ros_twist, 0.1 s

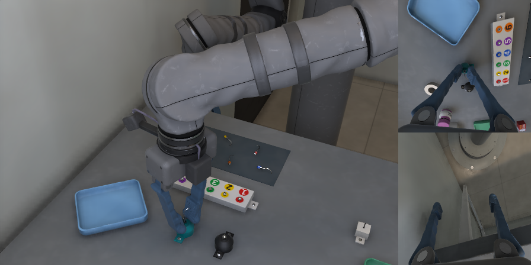R 315 -171 692, 0 0 -100, 0 100 0, 124. L 638 65 813, 0 0 -100, -99 14 0, 14. Camera 992 384 1371, -61 -49 -63, -63 78 0

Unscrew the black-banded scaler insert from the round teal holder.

right_twist: {linear: {x: 0.000, y: 0.000, z: 0.000}, angular: {x: 0.00, y: 0.00, z: 0.00}}
right_gripper: {position: 0.124}
left_twist: {linear: {x: 0.001, y: 0.000, z: 0.009}, angular: {x: 0.00, y: 0.00, z: -2.08}}
left_gripper: {position: 0.014}
